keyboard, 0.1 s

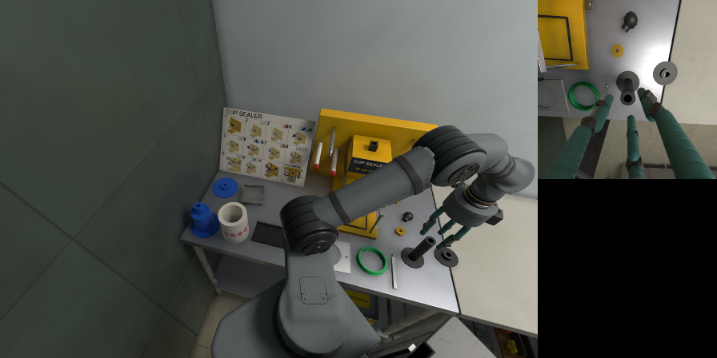R 532 692 369, -1 100 0, 86 1 51, 52. Base. Head -31 48. Camera 861, 0 75 66, 100 0 0

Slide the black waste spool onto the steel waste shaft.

> f12
